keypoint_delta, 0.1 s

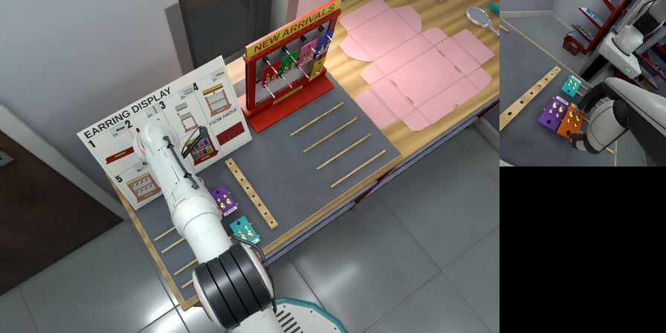R -129 1032 271, -5 100 6, 56 8 -83, 64, tips 20 22 177, 34 106 178, 9 110 178, -14 60 80, -31 59 73. Base. Camera 1096, 0 93 36, 100 0 0

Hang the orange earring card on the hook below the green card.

R538481512490485517471504545t502517498i499494499m500492498r500502499l500500500 B500500500
